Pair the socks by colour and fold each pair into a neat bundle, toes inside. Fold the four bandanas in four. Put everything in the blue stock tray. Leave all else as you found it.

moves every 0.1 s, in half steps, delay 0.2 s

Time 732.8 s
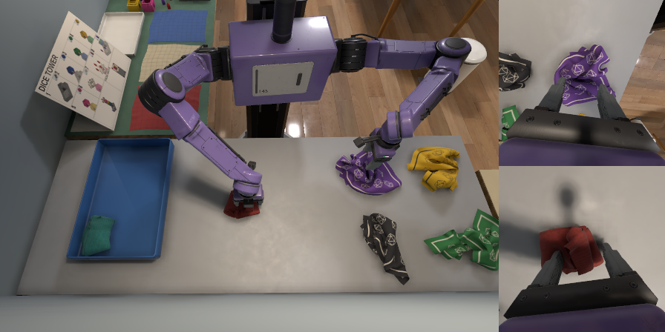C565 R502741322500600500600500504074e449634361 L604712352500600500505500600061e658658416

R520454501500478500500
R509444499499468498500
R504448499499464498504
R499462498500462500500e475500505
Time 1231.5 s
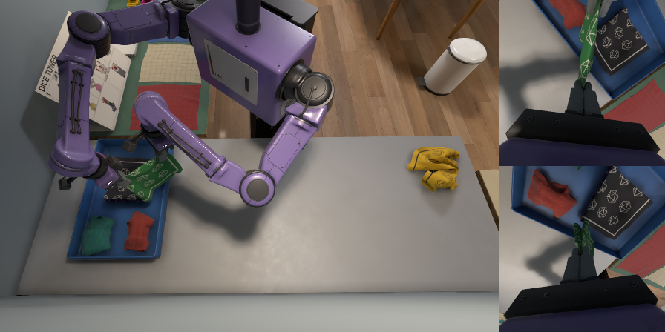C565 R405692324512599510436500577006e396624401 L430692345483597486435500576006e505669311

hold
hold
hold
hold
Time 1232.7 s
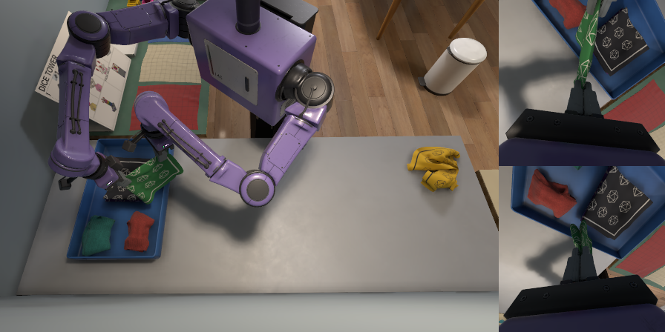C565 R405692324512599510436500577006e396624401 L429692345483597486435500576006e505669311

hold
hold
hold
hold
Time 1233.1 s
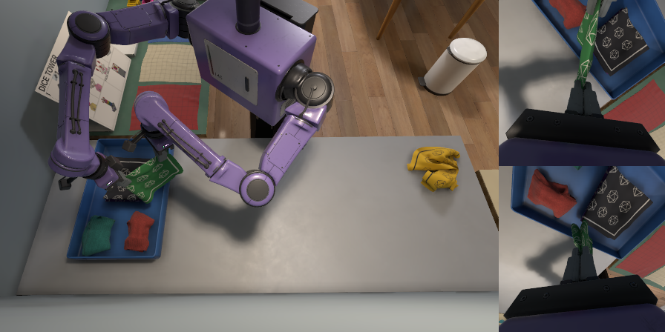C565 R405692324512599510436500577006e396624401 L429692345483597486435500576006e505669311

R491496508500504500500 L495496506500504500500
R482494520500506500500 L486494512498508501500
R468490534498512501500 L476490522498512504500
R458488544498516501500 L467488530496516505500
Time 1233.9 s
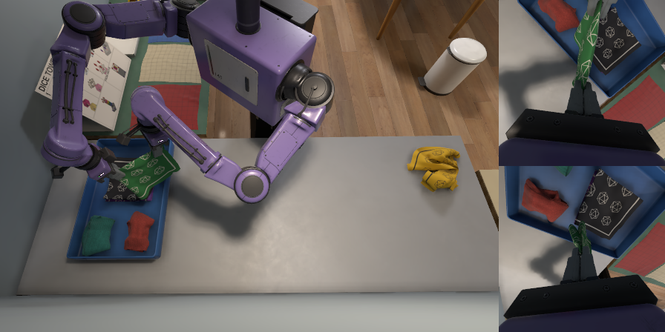C565 R398690332512599508444500583006e391620411 L424690350479597486443500582006e500667314

R449488567498522501500e471494574 L461488546496522508500
R451492570501522502500 L463490548497522509500
R453492569501520502500 L465494548495522511500
R456494570501520502500 L467494550495522511500
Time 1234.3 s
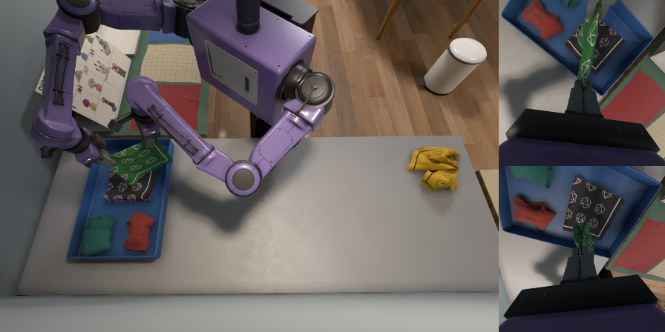C565 R390688343512599505454501589006e386618424 L418688357474595486453500589006e494667319

R459496570501520502500 L469496550495520511500
R461498573501520502500 L469498550495520511500
R460500576501520502500 L470500555495520511500
R461500581499520503500e488512584 L469500558496520512500
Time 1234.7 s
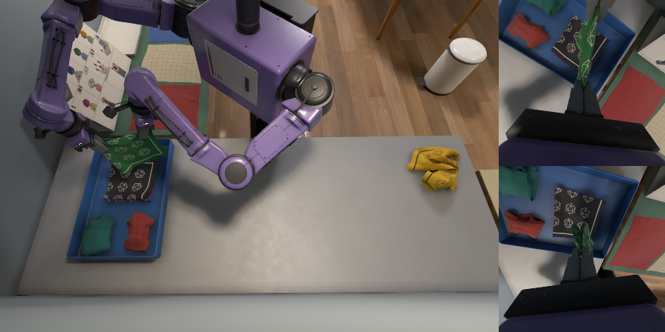C565 R382687354511599504464500593006e383618435 L412687365467593487464500593006e490667323

R463504584499520503500 L468502563495520513500e481518540
R463504587499520503500 L469504568496520515500
R465506590499520503500 L472506568496520515500
R467508589499520503500 L473508567499520516500
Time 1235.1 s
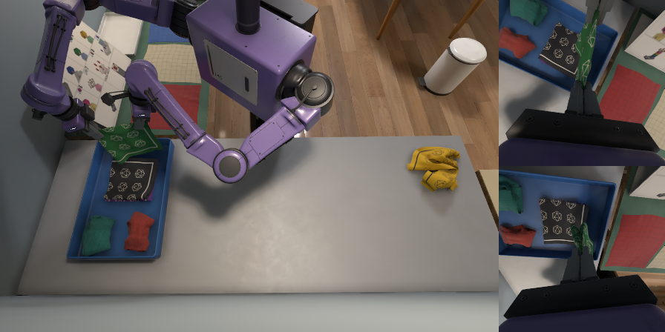C565 R376688367511599502475501597006e381620450 L407688375459591489475501597006e487669329

R472510585501520502500 L476510563499520516500
R475512580501520502500 L479512561500520514500
R480514572502518503500 L486512554499518513500
R484518565502516503500 L490516546501518512500
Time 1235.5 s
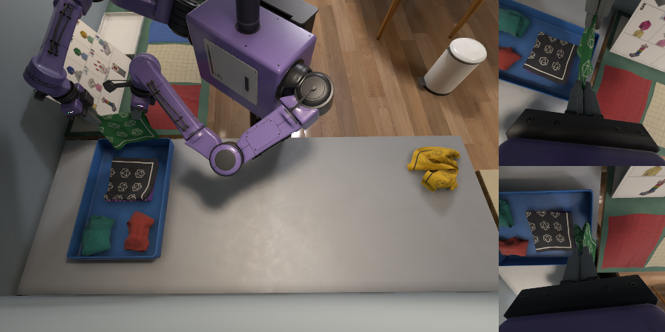C565 R371689381510600500486501599006e382624464 L402689385451587492486501599006e485672335

R490534556506516501500 L496534539504516509500
R494552548508514502500 L498554533507516507500
R497566534513512501500 L500568522511514505500
R499570516513506501500 L502572506513512501500
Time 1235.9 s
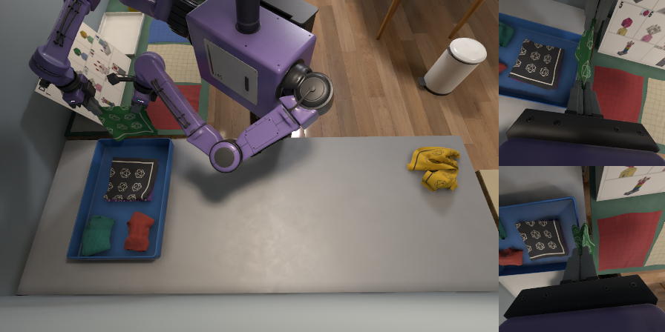C565 R369693392509600501495500600006e384630473 L400693393445584498495500600006e486677338

R498564487513504501500 L502566482513508498500
R497556461513502501500e479482424 L502558457513506494500e540546487
R497548436513500501500 L500550434513504491500
R496542420513500501500 L500546420512504489500
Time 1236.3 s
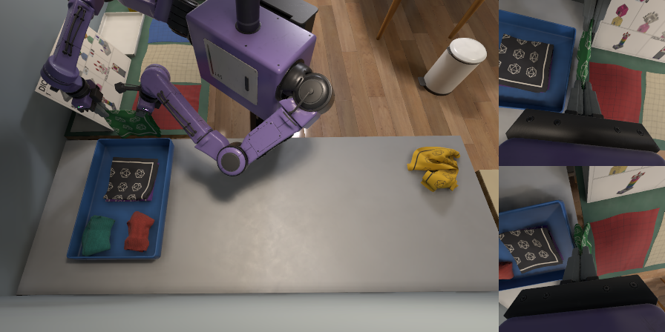C565 R369704394509599507499493600006e382629467 L400703394445583507502493600006e492685338

R497540415510498500500 L501542414512504489500
R497538415508500502500 L501540414511504488500
R499534418508500502500 L502536418512504489500
R499532421508500502500 L500534422512504489500
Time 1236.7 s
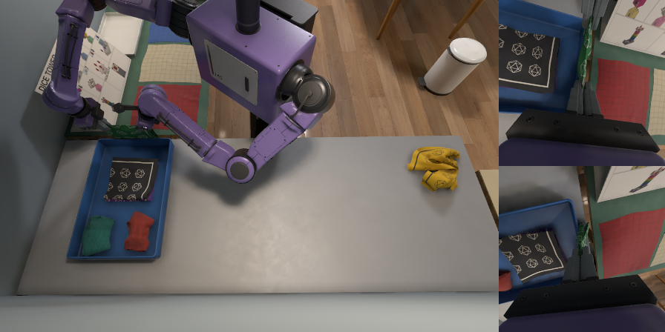C565 R368711382509598515499485599006e380626448 L400711382450586514504486599006e497689334

R500530422507500503500 L500532422512504489500
R500530422507500503500 L499530421512504489500
R499528421 L500530422512504489500
R498528423504498502500e520536413 L500530422512504489500e511498488
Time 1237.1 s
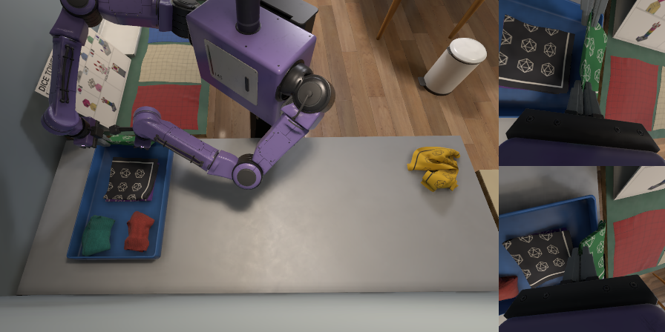C565 R368716369508598520499480598006e381628430 L399716369456587520505480598006e500689330

R498530423 L500530422512504489500
R498530423501498504500 L500530422511504488500
R497530422 L498530423510504486500
R499530421 L498530423510502486500
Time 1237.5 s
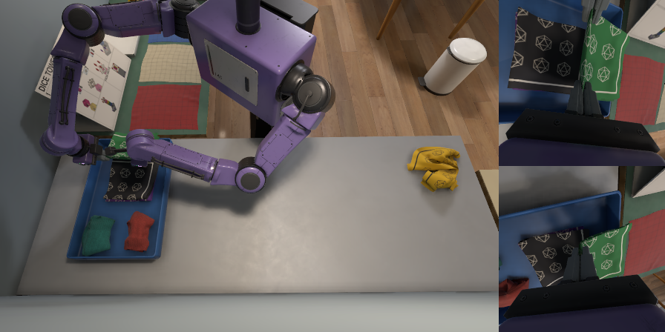C565 R367721356507597523499477597006e385634416 L399721356462588527506473596006e501688328

R499534425498500504500 L499532425510502486500
R500538430 L500536430508502487500
R500542437496500505500 L500542437508504490500
R500546444495500503500 L501546446
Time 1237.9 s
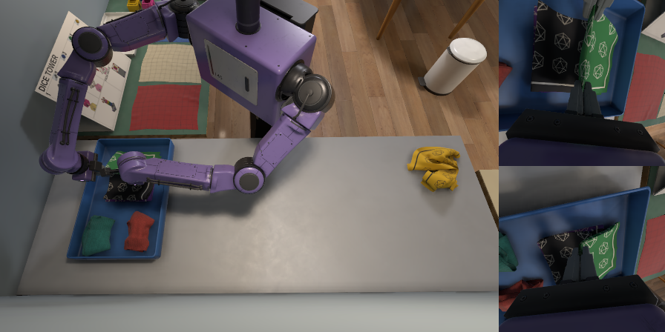C565 R367726344506597523499477597006e391642403 L399727344470589533505467594006e499684326

R499544457493500505500 L501542456504502495500
R499536467 L502536467
R499522481495500503500 L501522480
hold
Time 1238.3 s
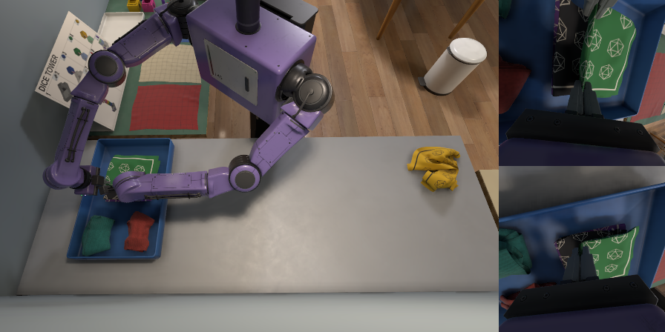C565 R367734335504598521499479598006e399652395 L399734335474589537505463593006e496681327

R501504497 L501502497500500500500
hold
R500500500
hold
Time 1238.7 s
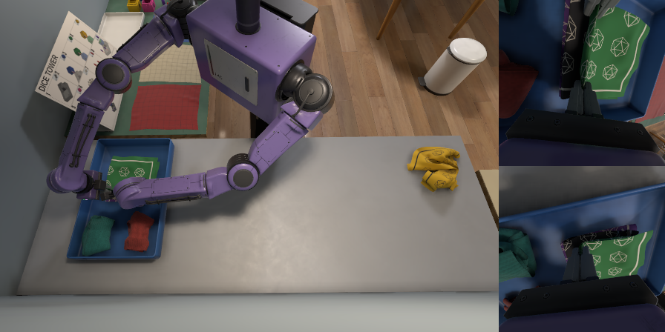C565 R367736333503598519500481598006e400653394 L399736333475590537505463593006e495681328

hold
hold
hold
hold
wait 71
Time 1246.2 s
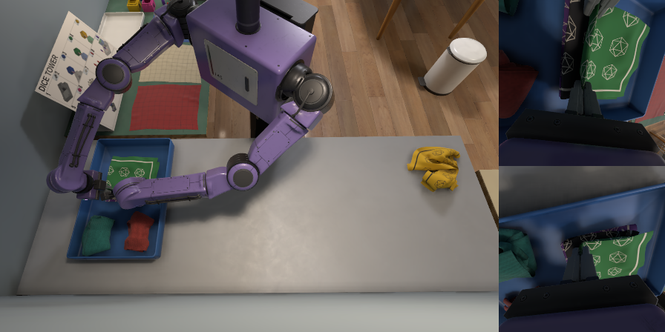C565 R367736333503598519500481598006e400653394 L399736333475590537505463593006e495681328

hold
hold
hold
hold
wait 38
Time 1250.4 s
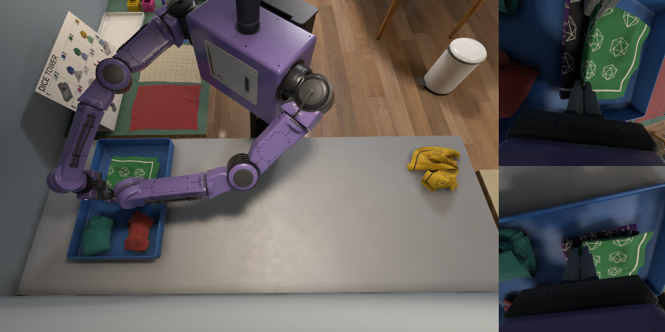C565 R367736333503598519500481598006e400653394 L399736333475590537505463593006e495681328

hold
hold
hold
hold
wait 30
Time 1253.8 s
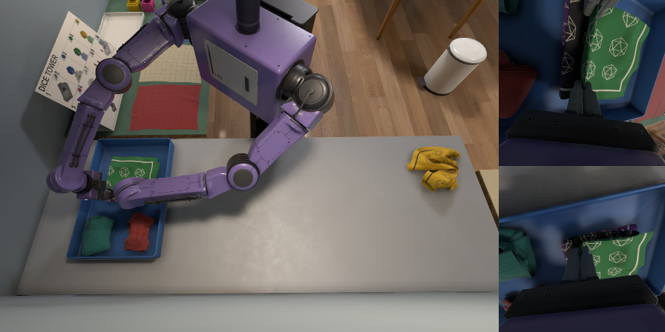C565 R367736333503598519500481598006e400653394 L399736333475589537505463593006e495681328

hold
hold
hold
hold
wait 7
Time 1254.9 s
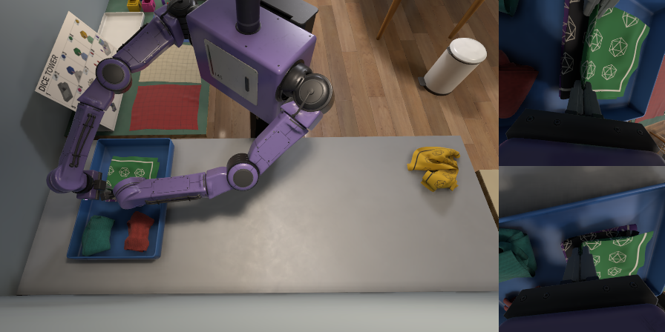C565 R367736333503598519500481598006e400653394 L399736333475589537505463593006e495681328

hold
hold
hold
hold
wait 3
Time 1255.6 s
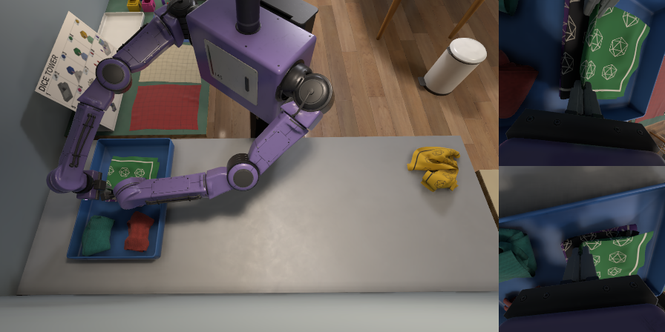C565 R367736333503598519500481598006e400653394 L399736333475589537505463593006e495681328

L499500498499494498500
hold
hold
hold
